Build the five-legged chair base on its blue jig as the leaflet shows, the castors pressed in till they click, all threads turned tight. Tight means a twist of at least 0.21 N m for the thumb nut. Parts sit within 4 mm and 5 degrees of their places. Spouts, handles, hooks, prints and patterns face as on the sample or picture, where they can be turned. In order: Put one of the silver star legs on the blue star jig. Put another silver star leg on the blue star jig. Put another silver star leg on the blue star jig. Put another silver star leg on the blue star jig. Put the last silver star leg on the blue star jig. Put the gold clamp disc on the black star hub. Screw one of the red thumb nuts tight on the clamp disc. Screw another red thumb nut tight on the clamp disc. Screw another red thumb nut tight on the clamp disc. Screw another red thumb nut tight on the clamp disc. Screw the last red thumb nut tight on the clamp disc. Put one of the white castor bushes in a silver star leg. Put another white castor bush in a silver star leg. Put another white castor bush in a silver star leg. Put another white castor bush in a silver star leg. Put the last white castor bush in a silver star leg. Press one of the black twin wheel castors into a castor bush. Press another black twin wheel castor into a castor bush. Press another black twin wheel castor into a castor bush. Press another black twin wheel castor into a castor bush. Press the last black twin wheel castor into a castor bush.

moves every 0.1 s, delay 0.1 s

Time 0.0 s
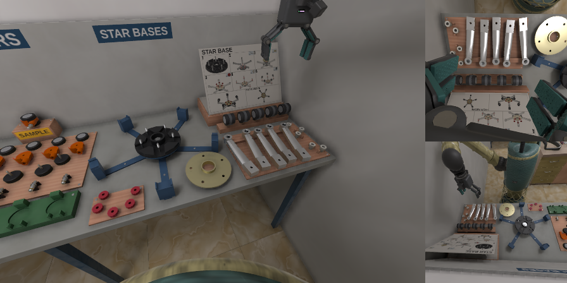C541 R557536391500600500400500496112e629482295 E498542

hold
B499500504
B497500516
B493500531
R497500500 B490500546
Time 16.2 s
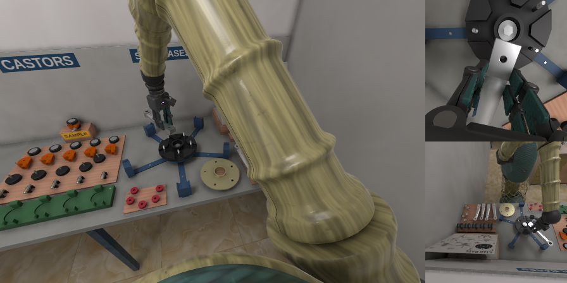C541 R445616417500600499436500423035e489487331 E476542

R500500500
R496504504
R490508507
R489512507
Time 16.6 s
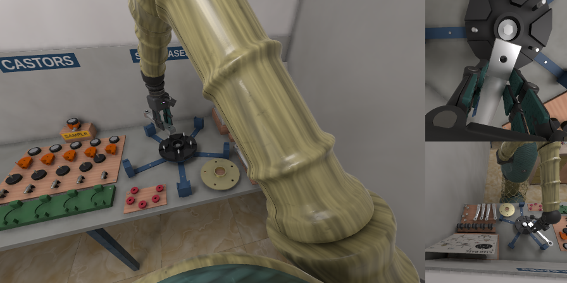C541 R444617418500600500436500424035e489488332 E476542

R491514505
R496512502
R499508501
R500506500
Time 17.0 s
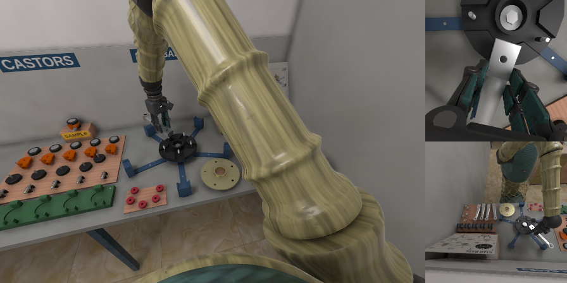C541 R441623420500600499436500424035e486493335 E476542

R500506499
R500504500
hold
hold
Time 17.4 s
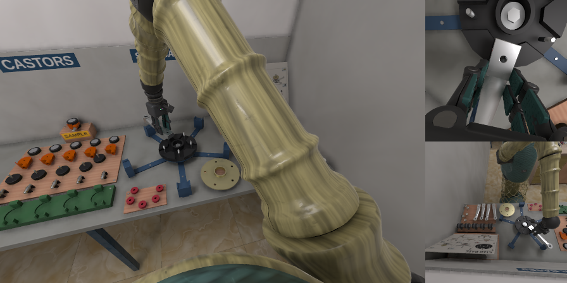C541 R441626420500600499436500424035e485495337 E476542

hold
R500498499
hold
R499498499
R499498499
R500498499
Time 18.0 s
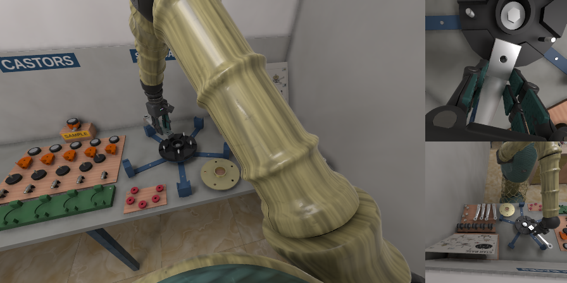C541 R441626420500600499436500424035e485494336 E476542

hold
hold
R499503500
R499508500
R500513500
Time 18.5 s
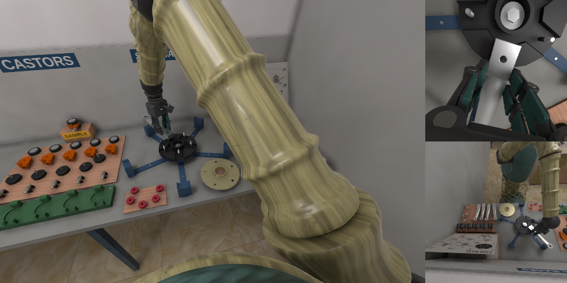C541 R440626420500600499436500424035e485495337 E476542

R500516500
R500515500
R500511500
R500505499
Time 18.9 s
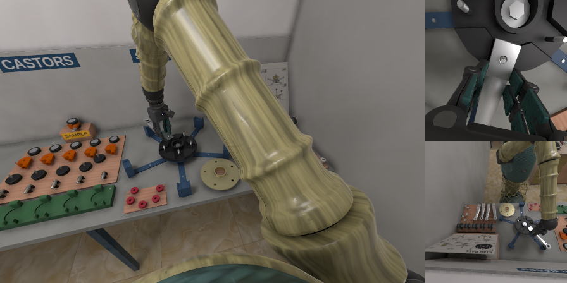C541 R440633420500600499436500424035e484498339 E476542

hold
hold
R500499500
hold
hold
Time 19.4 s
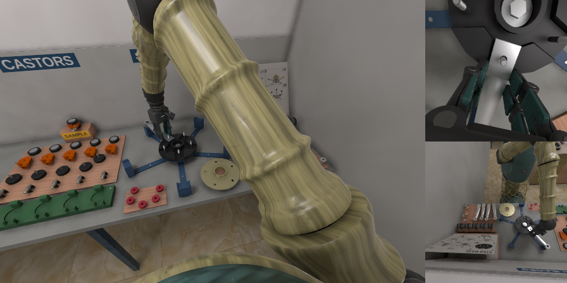C541 R441635420500600500436500424035e484499339 E476542

R500499500
hold
hold
R500500500500500500510
R500500500500500500509
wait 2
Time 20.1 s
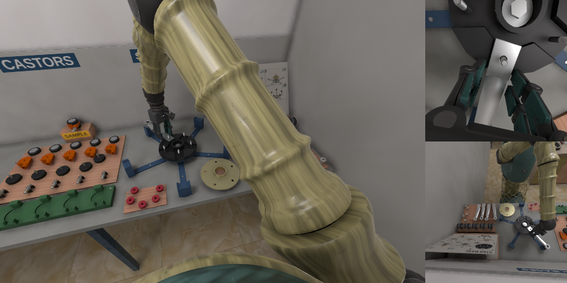C541 R440635420500600499436500423045e484499340 E476542

R500494500
R500484500
R507475497500502500500
R519468493500505500500
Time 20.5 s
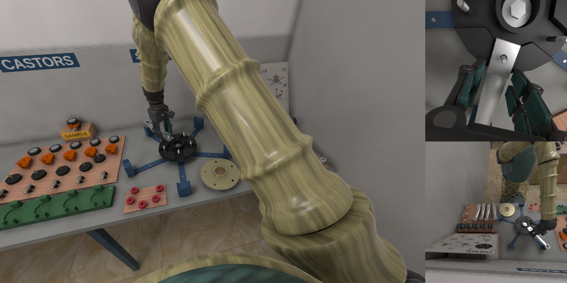C541 R441632420500600500436500423045e485498339 E476542

R533471489500507500500
R543481486500508500500
R549492484499508500500e520476487
R551498483499508500500e520479489
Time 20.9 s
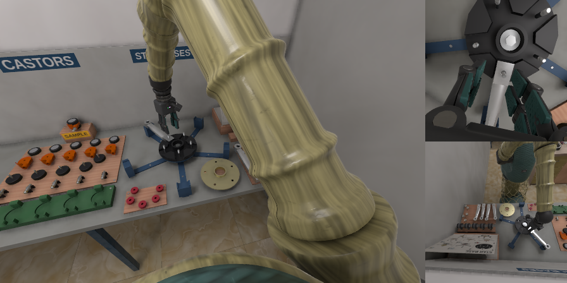C541 R456620415500600500427500431044e494483331 E476542

R551500483499507499500e522482492
R551502483500507499500
R551503483500508499500
R551504482499508499500
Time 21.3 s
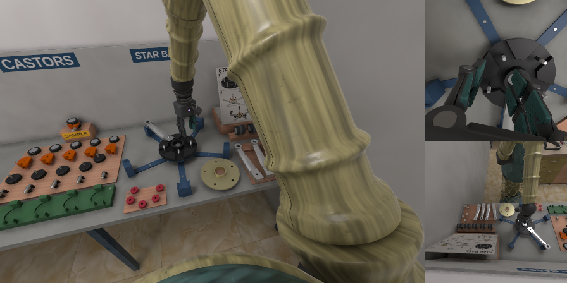C541 R476620408500600500421500439044e502477328 E476542

R550503483499507500500
R551503483500507500500
R551503483500508499500
R551504483500508499500
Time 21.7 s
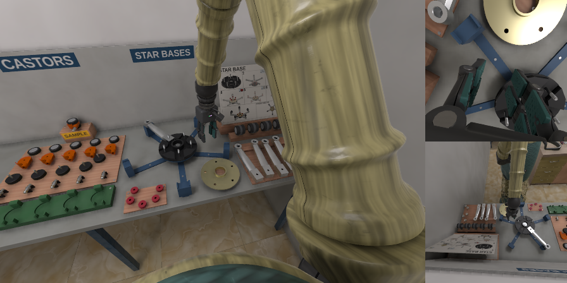C541 R502622400499600500414499450044e517469326 E476542

R550503483500507499500
R551503483499508499500
R551503483499508499500e522493498
R551504483500508499500e523494499
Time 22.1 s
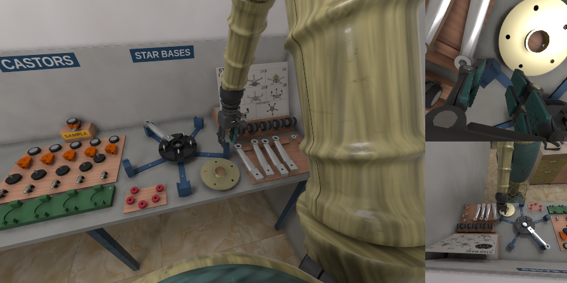C541 R524623392500600499408499461044e529465325 E476542

R550504484500507499500e525494499
R551504483500507500500e527496499
R549506483500508500500e526497501
R546507485500508499500e525499502
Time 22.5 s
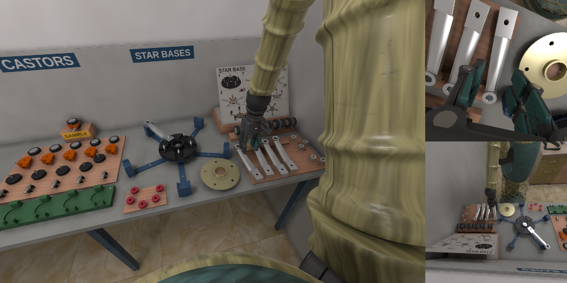C541 R544625385499600500405499470044e539464325 E476542

R538509488500507499500
R525510491500505499500
R513508496500503499500
hold
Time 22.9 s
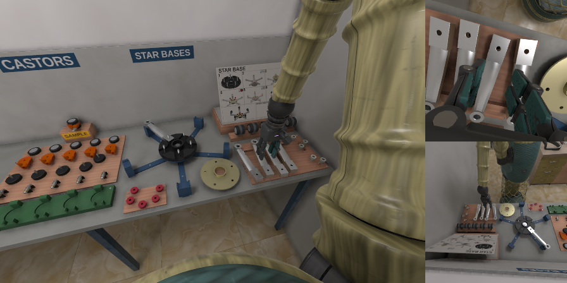C541 R560629380499600500402499480044e549464326 E476542

R500500500
hold
hold
R500508500
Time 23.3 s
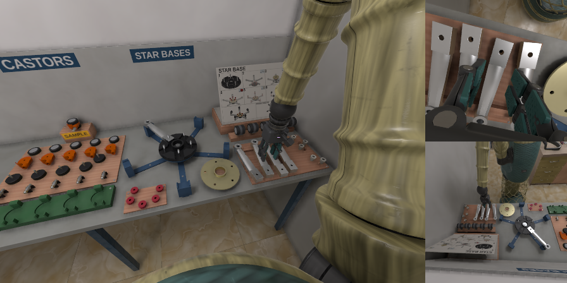C541 R562630379500600500402500481044e550465327 E476542

R500517500
R500524500
R500528499
R499524499
